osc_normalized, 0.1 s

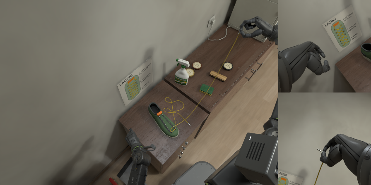R 469 -328 719, 65 60 -47, 60 -3 80, 0, tips 15 32 91, 16 43 92, 6 37 54, -8 35 49, -18 34 44. L 534 241 252, 43 -21 -88, -90 2 -44, 4, tips 15 -27 90, 15 -52 91, 6 -36 62, -8 -34 55, -18 -33 50. Base. Camera 193 322 1295, 46 -22 -86, -59 -80 -10

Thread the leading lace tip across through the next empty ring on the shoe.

[0.002, 0.024, -0.149, -0.010, 0.086, -0.006, 1.00, 0.000, 0.000, 0.000, 0.000, 0.000, 0.000, 0.000, 0.000, 0.000, 0.000, 0.000, 0.000, 0.000, 0.000, 0.000, 0.000, 0.000, 0.000, 0.000, 0.000, 0.000, 0.89, 0.000, 0.000, 0.000, 0.000, 0.000, 0.000, 0.000, 0.000, 0.000, 0.000, 0.000, 0.000, 0.000, 0.000, 0.000, 0.000, 0.000, 0.000]
